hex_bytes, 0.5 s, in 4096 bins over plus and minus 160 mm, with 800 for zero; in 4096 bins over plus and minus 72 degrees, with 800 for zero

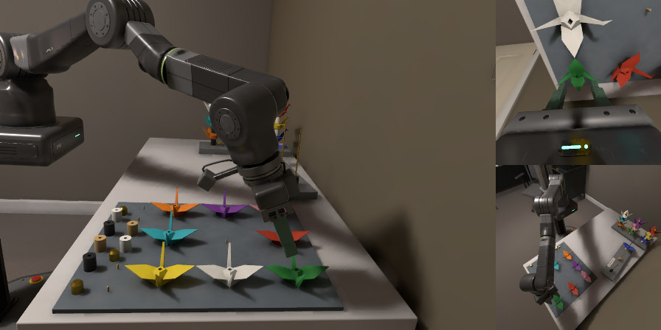R 85 292 518, 39 92 4, -10 -1 100, 48. Base. Camera 381, 2 31 95, 100 -7 0

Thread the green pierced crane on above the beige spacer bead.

8D27E79E580B8067FB8FC800800800
